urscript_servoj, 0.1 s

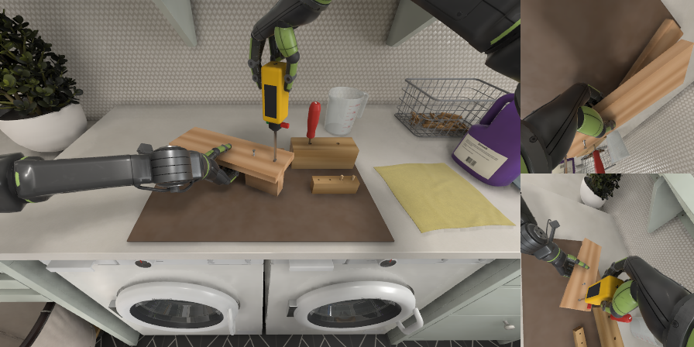R joints 118 22 -82 73 103 -80 10, 524 -24 297, 1 -4 -100, 69 73 -2, 35, tips 5 20 123, 24 68 125, 7 72 125, -10 43 57, -22 42 51. L joints 95 43 -102 113 -139 49 65, 592 91 88, 90 -44 1, -3 -4 100, 12, tips 13 -31 125, 22 -58 125, 4 -58 124, -13 -56 121, -27 -56 109. Torso joints 460. Base. Head 0 41. Camera 106 1 439, 75 0 -66, 0 -100 0
servoj([2.0665, 0.3755, -1.4253, 1.2722, 1.8029, -1.3888, 0.1712]) # right
rq_move(163) # right
set_thumb([0.005, 0.020, 0.123]) # right
set_index([0.024, 0.068, 0.125]) # right
set_middle([0.007, 0.072, 0.125]) # right
set_ring([-0.010, 0.043, 0.057]) # right
set_little([-0.022, 0.042, 0.051]) # right
servoj([1.6614, 0.7493, -1.7786, 1.9684, -2.4229, 0.8636, 1.1322]) # left
rq_move(222) # left
set_thumb([0.013, -0.031, 0.125]) # left
set_index([0.022, -0.058, 0.125]) # left
set_middle([0.004, -0.058, 0.124]) # left
set_ring([-0.013, -0.056, 0.121]) # left
set_little([-0.027, -0.056, 0.109]) # left
set_torso([0.460])
set_base([0.000, 0.000, 0.0000])
set_head([-0.0009, 0.7193])

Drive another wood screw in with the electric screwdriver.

servoj([2.0809, 0.3753, -1.4455, 1.2913, 1.7718, -1.3870, 0.2619]) # right
rq_move(203) # right
set_thumb([0.008, 0.057, 0.111]) # right
set_index([0.022, 0.051, 0.120]) # right
set_middle([0.006, 0.053, 0.118]) # right
set_ring([-0.011, 0.043, 0.056]) # right
servoj([1.6626, 0.7489, -1.7834, 1.9466, -2.4016, 0.8253, 1.0940]) # left
rq_move(255) # left
set_thumb([0.017, -0.058, 0.116]) # left
set_index([0.020, -0.043, 0.118]) # left
set_middle([0.004, -0.054, 0.122]) # left
set_ring([-0.012, -0.053, 0.120]) # left
set_little([-0.027, -0.057, 0.109]) # left
set_head([-0.0036, 0.7189])
